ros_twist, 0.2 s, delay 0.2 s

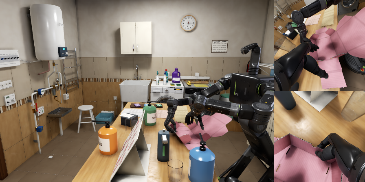R 581 -20 905, -43 35 -83, 90 6 -44, 0, tips 16 37 124, 21 49 125, 5 49 124, -13 47 121, -28 49 109. L 483 144 1024, -25 0 -97, -22 97 5, 96, tips 15 12 123, 21 -106 124, 4 -107 126, -12 -107 121, -28 -104 102. Base. Camera 1039 1233 1537, -13 -96 -23, -99 14 -1

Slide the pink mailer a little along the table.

right_twist: {linear: {x: 0.011, y: 0.007, z: -0.007}, angular: {x: 0.00, y: 0.02, z: 0.00}}
right_gripper: {position: 0.000}
right_thumb: {thumb_x: 0.000, thumb_y: 0.000, thumb_z: 0.000}
right_index: {index_x: 0.000, index_y: 0.000, index_z: 0.000}
right_middle: {middle_x: 0.000, middle_y: 0.000, middle_z: 0.000}
right_ring: {ring_x: 0.000, ring_y: 0.000, ring_z: 0.000}
right_little: {little_x: 0.000, little_y: 0.000, little_z: 0.000}
left_twist: {linear: {x: 0.012, y: 0.008, z: -0.007}, angular: {x: 0.00, y: 0.02, z: 0.00}}
left_gripper: {position: 0.096}
left_thumb: {thumb_x: 0.000, thumb_y: 0.000, thumb_z: 0.000}
left_index: {index_x: 0.000, index_y: 0.000, index_z: 0.000}
left_middle: {middle_x: 0.000, middle_y: 0.000, middle_z: 0.000}
left_ring: {ring_x: 0.000, ring_y: 0.000, ring_z: 0.000}
left_little: {little_x: 0.000, little_y: 0.000, little_z: 0.000}
cmd_vel: {linear: {x: 0.003, y: 0.003}, angular: {z: -0.01}}
